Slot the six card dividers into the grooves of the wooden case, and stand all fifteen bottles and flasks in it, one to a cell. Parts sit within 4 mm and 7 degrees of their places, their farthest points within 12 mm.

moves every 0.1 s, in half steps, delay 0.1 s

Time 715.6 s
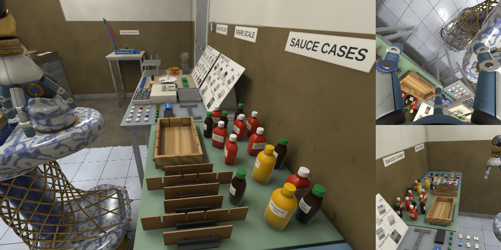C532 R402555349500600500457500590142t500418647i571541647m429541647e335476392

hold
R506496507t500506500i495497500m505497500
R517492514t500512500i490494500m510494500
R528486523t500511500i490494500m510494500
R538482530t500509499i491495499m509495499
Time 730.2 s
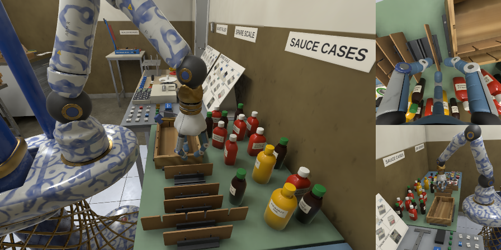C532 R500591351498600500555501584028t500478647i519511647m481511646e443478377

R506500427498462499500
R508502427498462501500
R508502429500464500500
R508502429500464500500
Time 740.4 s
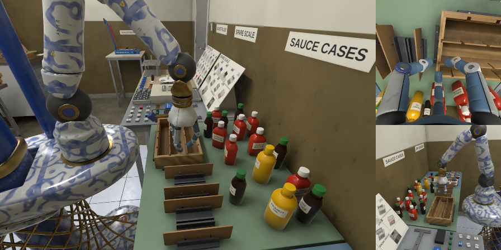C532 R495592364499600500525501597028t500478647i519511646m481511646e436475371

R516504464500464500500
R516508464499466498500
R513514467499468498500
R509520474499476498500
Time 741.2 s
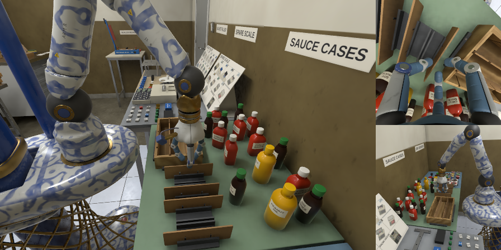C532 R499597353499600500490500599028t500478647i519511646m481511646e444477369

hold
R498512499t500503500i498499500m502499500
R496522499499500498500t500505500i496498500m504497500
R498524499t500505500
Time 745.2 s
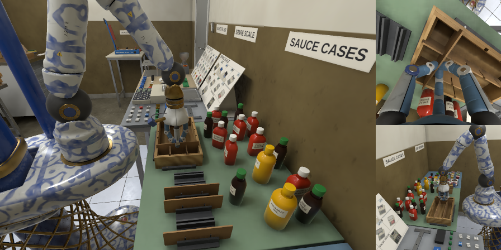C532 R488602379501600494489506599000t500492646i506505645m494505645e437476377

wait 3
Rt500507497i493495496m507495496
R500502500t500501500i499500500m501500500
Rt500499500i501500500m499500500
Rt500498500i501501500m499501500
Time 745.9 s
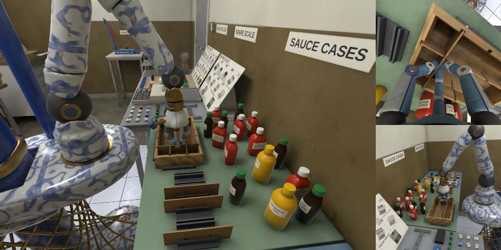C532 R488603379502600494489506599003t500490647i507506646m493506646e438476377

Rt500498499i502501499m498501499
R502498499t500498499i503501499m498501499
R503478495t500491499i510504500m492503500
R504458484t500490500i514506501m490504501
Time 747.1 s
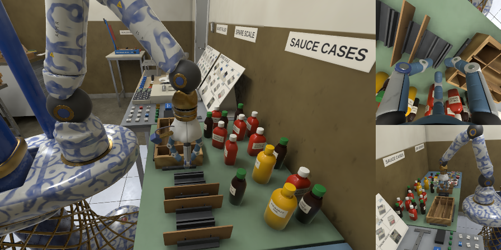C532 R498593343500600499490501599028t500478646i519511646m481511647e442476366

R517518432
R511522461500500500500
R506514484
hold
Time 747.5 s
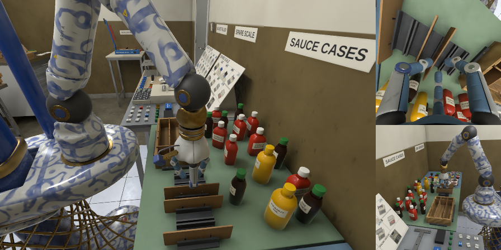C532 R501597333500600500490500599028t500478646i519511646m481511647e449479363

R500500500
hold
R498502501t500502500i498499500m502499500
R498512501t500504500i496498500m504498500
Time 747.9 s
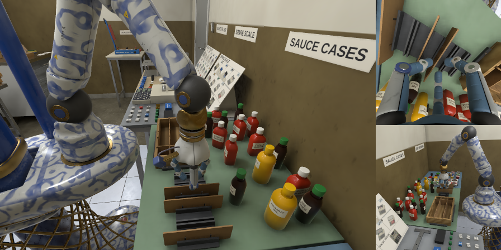C532 R501597333500600500490500599028t500479646i519511646m481511647e449479363

R500524500t500504500
R502526499t500504500i496497500m504497500
R500520500t500504500i496497500m504497500
R500512500t500504500i496497500m504497500
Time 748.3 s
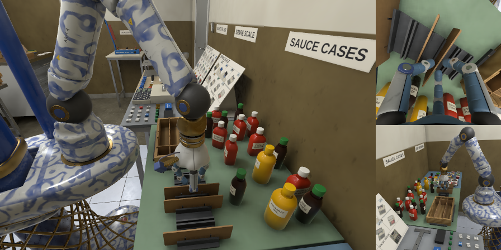C532 R501602333500600500490500599017t500484646i515508647m486508647e452481362

R500506500t500504500i496498500m505498500
Rt500504500i496498500m505498500
Rt500504500i496498500m505498500
Rt500504500i495497500m505497500
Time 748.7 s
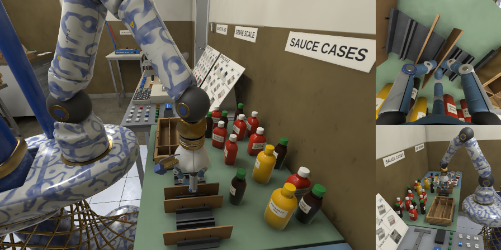C532 R501603333500600500490500599007t500488646i510506647m491506647e452481362

Rt500499500i495497500m505497500
Rt500501500i499499499m502498499
R500498500t500506497i494496496m507495495
R500482500t500512494i489493492m511492491
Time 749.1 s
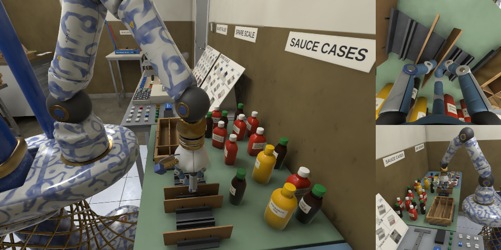C532 R501603333500600500490500599003t500489647i508505647m494505647e452481362

R498466507t500514492i484491489m516490488
R491458534t500513493m514491490
R486456565m514491490
R481460585
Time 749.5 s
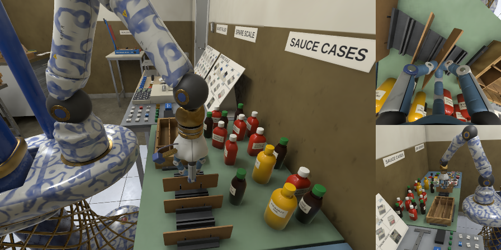C532 R499595340500600500490500599000t500490646i506504646m495504646e444477365

R480466594
R480468596
R480470596
R478470596
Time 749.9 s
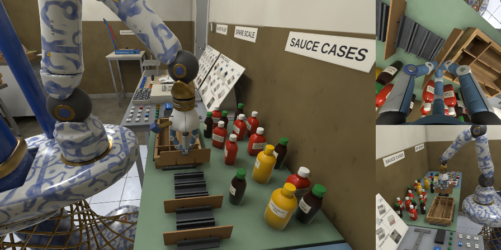C532 R495588360500600499490501599000t500490646i506504646m495504646e432474368

R477474599
R479476598
R480482596
R480490594
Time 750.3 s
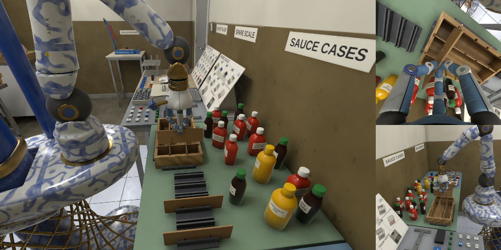C532 R490583380500600499490501599000t500490646i506504646m495504646e425472369

R481502585502500501500
R489516560
R495524533
R498516513
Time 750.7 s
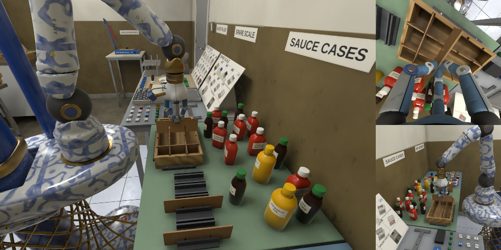C532 R487585394500600499490501599000t500490646i506504646m495504646e427473372

R499506502
hold
hold
R499508498
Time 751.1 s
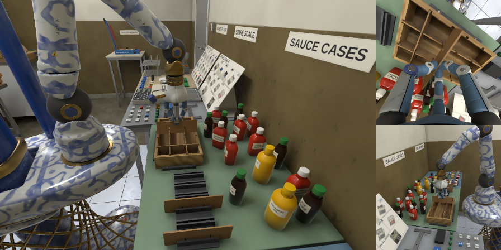C532 R487586394499600500490500599000t500490646i506504646m495504646e427473373

R497516497
R497522497
R499526498
R500534500
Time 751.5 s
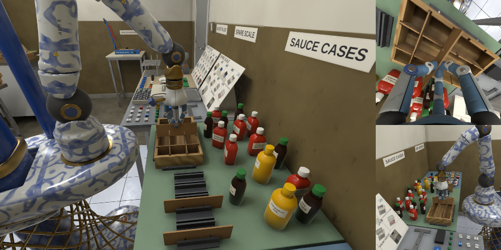C532 R487590394499600500490500599000t500490646i506504646m495504646e430473374

R500544500
R499550498
R500550500e533514528
R500540500
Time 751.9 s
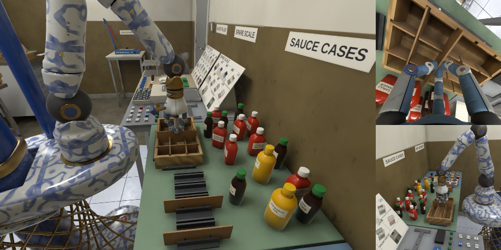C532 R487600394499600500490500599000t500490646i506504645m495504646e436476378

R500526500
hold
hold
R500502500
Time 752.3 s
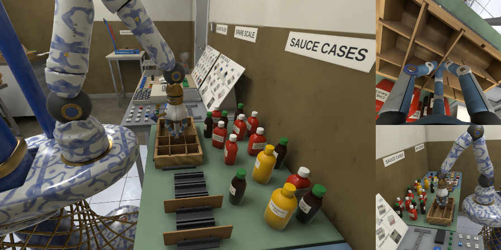C532 R487603394500600500490500599000t500490646i506504645m495504646e438477380

hold
Rt500509495i489493493m511493493
Rt500503499i496498498m504497498
R500504500t500499500i501500500m499500500
Rt500499500i501501500m499501500
Rt500498500i501501500m498501500
Rt500498500i502501500m498501500
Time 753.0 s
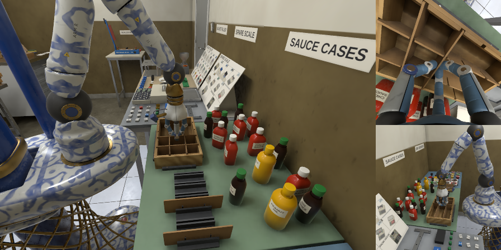C532 R487604394500600500490500599004t500488646i507506646m493506646e439477380

R500496500t500494500i506503500m494503500
R501476496t500490500i513506500m489505500
R504456484t500492500i515506500
R511452451i508504501
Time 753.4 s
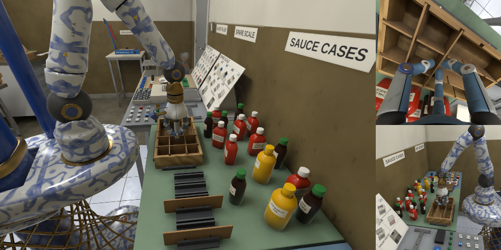C532 R487599392500600500490500599023t500480646i517510645m485510646e435475378

R518462420i502501501
R522474400
R523484395
R523492395
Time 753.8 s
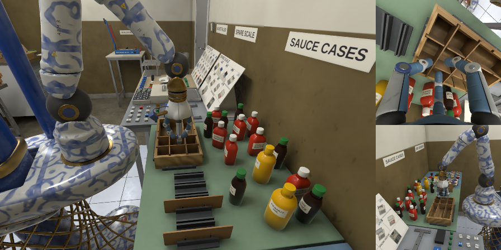C532 R492593371500600501490499599028t500478646i519511646m482511646e433474371

R525496393
R524500391
R524502391
R525504393m499500500
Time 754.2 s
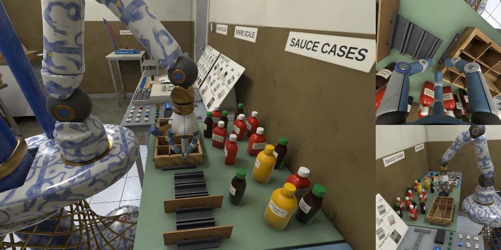C532 R496592351499600501490499599028t500478646i519511646m482511646e439475367

R523504393
R522508398
R520514406
R517518430
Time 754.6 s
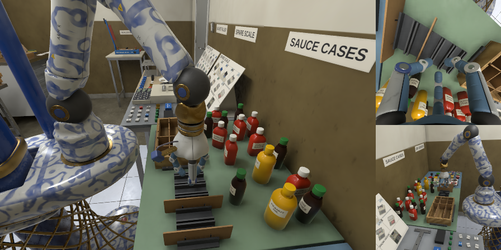C532 R501594329499600501490499599028t500478646i519511646m481511646e448479361

R510520457498500499500
R504514480
hold
hold
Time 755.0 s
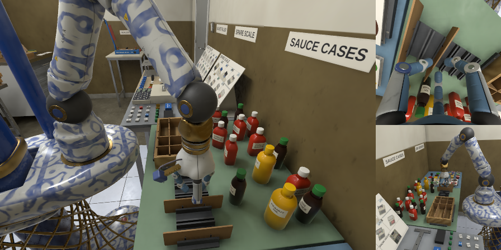C532 R503597323500600500490500599028t500478646i519511646m481511646e452481358

hold
R498512501t500504500i496498500m504498500
R496522501
R496524499t500504500i496498500
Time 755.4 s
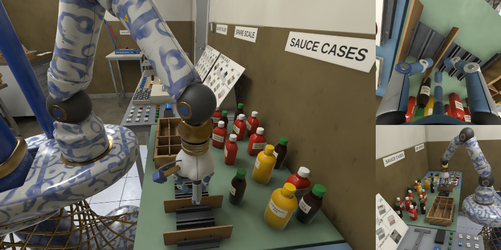C532 R502600323500600500489500599023t500481646i517510646m483510646e453482358

R498518499t500504500i496498500m504498500
R500512500t500504500i496498500m504498500
R501506502t500504500i496497500m504498500
R501502502t500504500i496497500m504497500
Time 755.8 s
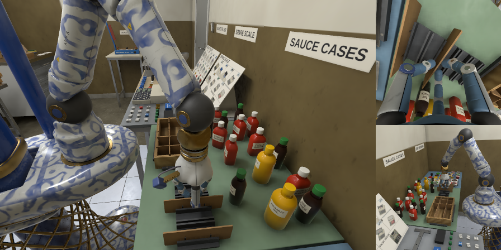C532 R502602323500600500490500599012t500486646i512507647m488508646e455483358

Rt500504500i496497500m504497500
Rt500504500i496498500m504497500
Rt500504500i495497500m504498500
Rt500499500i499500500m505497500
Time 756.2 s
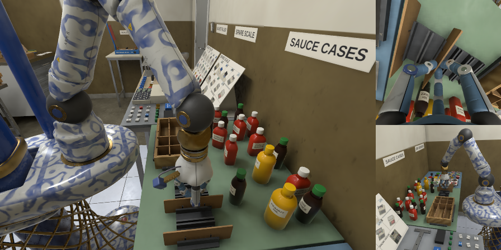C532 R502602323500600500490500599006t500489647i509506647m491506647e455483358

R500496500m505497500
R500480500t500503499i497498499m502498499
R498460509t500509497i491494495m507496495
R491450540t500514494i485491491m512492491
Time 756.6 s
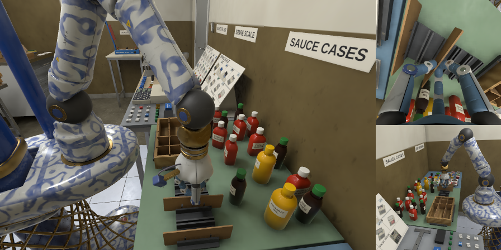C532 R502598324500600500490500599003t500489647i507505647m493505647e452481359

R484450574t500515492i483489488m516490488
R482458595m515490489
R481468604
R480474608
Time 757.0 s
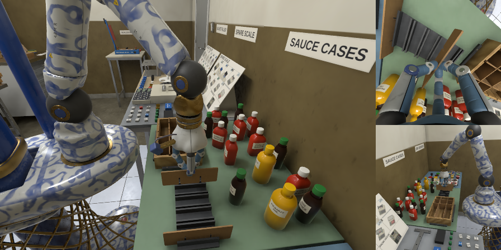C532 R498589342500600499490501599000t500491647i506504646m494504646e439475365

R480478608
R480482608
R478484609
R479484611
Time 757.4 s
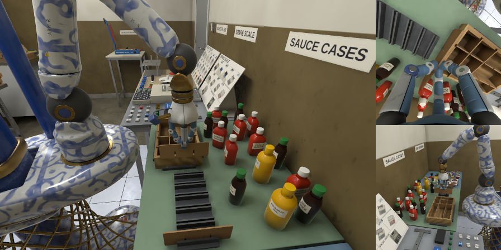C532 R494585365500600499490501599000t500491647i506504646m494504646e429473368

R480486610502500501500
R480488610
R480492610
R480496608
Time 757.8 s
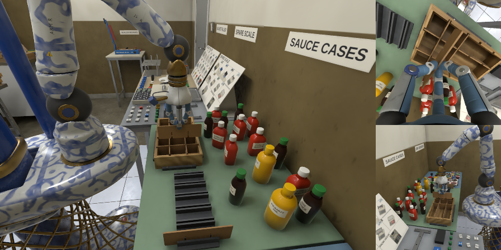C532 R489583389500600499490501599000t500491647i506504646m494504646e426472371

R481504599
R487514575
R491522547
R496516522
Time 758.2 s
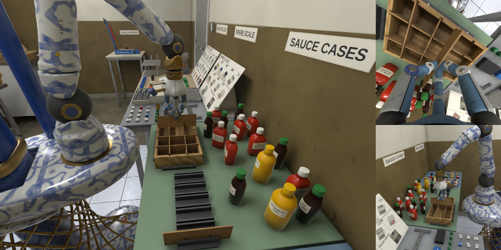C532 R486585405500600499490501599000t500491647i506504646m494504646e429473375

hold
hold
hold
R499506498500498500500
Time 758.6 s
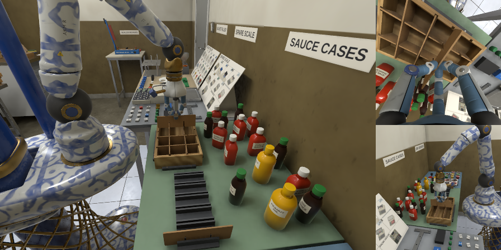C532 R486586406500600500489500599000t500491647i506504646m494504646e429473376

R498512499498498501500
R498518499
R499524498498500501500
R499536498
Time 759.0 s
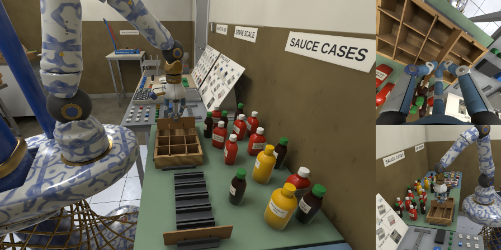C532 R485590405499600498489501599000t500491647i506504646m494504646e431474377

R500544500e524510524
R500550500
R500550500
R500538500
